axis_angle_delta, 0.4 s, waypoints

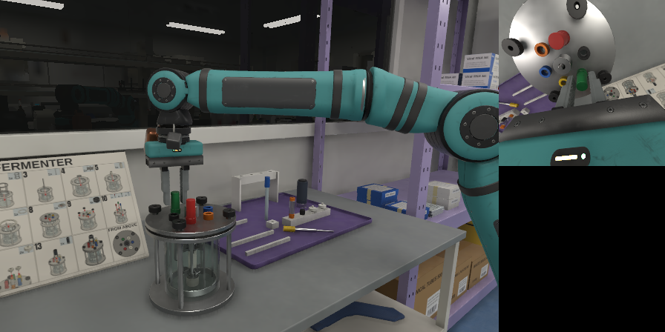R 661 529 1007, 0 0 -100, 22 97 0, 25. Base. Camera 18 842 1212, 77 -61 -19, -62 -78 2

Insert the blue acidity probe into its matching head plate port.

position: 1.4 -3.0 7.6; rotation: 0.00 -0.04 -1.00 0.7
base: 0.0 0.0 0.0
